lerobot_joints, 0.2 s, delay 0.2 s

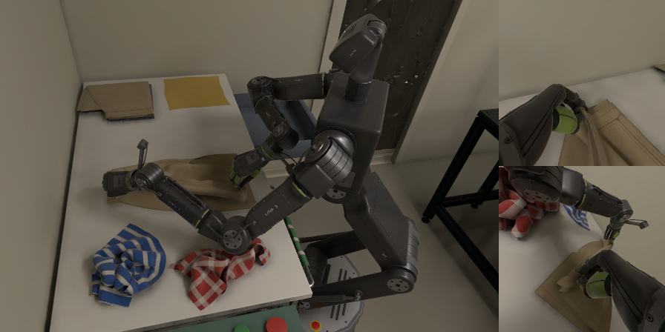R joints 76 -6 -95 121 33 -98 75, 292 144 878, 20 -10 -97, 72 69 7, 0, tips 17 51 120, 21 63 127, 3 57 125, -12 52 122, -28 54 110. L joints 37 29 -17 79 34 -55 52, 672 277 859, 36 -52 -78, -86 -50 -6, 0, tips 13 -49 120, 22 -61 126, 4 -60 126, -13 -54 122, -28 -55 110. Torso joints 367. Base. Camera 19 1001 1759, 21 -72 -66, -94 -34 6
{"right_j1.pos": 76.0, "right_j2.pos": -5.9, "right_j3.pos": -94.8, "right_j4.pos": 120.5, "right_j5.pos": 33.3, "right_j6.pos": -98.1, "right_j7.pos": 74.5, "right_grip.pos": 0, "right_thumb_x.pos": 17.4, "right_thumb_y.pos": 51.3, "right_thumb_z.pos": 119.8, "right_index_x.pos": 21.0, "right_index_y.pos": 63.3, "right_index_z.pos": 126.6, "right_middle_x.pos": 3.1, "right_middle_y.pos": 57.2, "right_middle_z.pos": 125.4, "right_ring_x.pos": -12.2, "right_ring_y.pos": 52.2, "right_ring_z.pos": 121.7, "right_little_x.pos": -27.9, "right_little_y.pos": 54.0, "right_little_z.pos": 109.6, "left_j1.pos": 37.5, "left_j2.pos": 29.1, "left_j3.pos": -16.5, "left_j4.pos": 79.2, "left_j5.pos": 33.6, "left_j6.pos": -55.1, "left_j7.pos": 52.1, "left_grip.pos": 0, "left_thumb_x.pos": 13.5, "left_thumb_y.pos": -49.2, "left_thumb_z.pos": 119.8, "left_index_x.pos": 22.3, "left_index_y.pos": -60.8, "left_index_z.pos": 125.7, "left_middle_x.pos": 4.1, "left_middle_y.pos": -60.2, "left_middle_z.pos": 125.9, "left_ring_x.pos": -12.7, "left_ring_y.pos": -53.8, "left_ring_z.pos": 122.1, "left_little_x.pos": -27.6, "left_little_y.pos": -54.5, "left_little_z.pos": 109.5, "t1.pos": 366.8, "forward.pos": 0.0, "left.pos": 0.0, "turn_left.pos": 0.0}

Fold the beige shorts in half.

{"right_j1.pos": 69.8, "right_j2.pos": -7.1, "right_j3.pos": -95.1, "right_j4.pos": 117.3, "right_j5.pos": 29.6, "right_j6.pos": -98.0, "right_j7.pos": 70.5, "right_grip.pos": 0, "right_thumb_x.pos": 21.2, "right_thumb_y.pos": 80.8, "right_thumb_z.pos": 99.6, "right_index_x.pos": 19.9, "right_index_y.pos": 33.5, "right_index_z.pos": 113.0, "right_middle_x.pos": 4.7, "right_middle_y.pos": 44.6, "right_middle_z.pos": 119.1, "right_ring_x.pos": -12.2, "right_ring_y.pos": 53.0, "right_ring_z.pos": 121.7, "right_little_x.pos": -27.8, "right_little_y.pos": 54.0, "right_little_z.pos": 109.6, "left_j1.pos": 35.9, "left_j2.pos": 29.1, "left_j3.pos": -15.8, "left_j4.pos": 78.8, "left_j5.pos": 33.8, "left_j6.pos": -53.5, "left_j7.pos": 52.5, "left_grip.pos": 0, "left_thumb_x.pos": 21.3, "left_thumb_y.pos": -79.5, "left_thumb_z.pos": 99.7, "left_index_x.pos": 19.8, "left_index_y.pos": -34.3, "left_index_z.pos": 113.5, "left_middle_x.pos": 5.1, "left_middle_y.pos": -44.6, "left_middle_z.pos": 118.5, "left_ring_x.pos": -12.6, "left_ring_y.pos": -53.3, "left_ring_z.pos": 121.9, "left_little_x.pos": -27.6, "left_little_y.pos": -54.5, "left_little_z.pos": 109.5, "t1.pos": 366.6, "forward.pos": 0.1, "left.pos": -0.2, "turn_left.pos": 0.0}
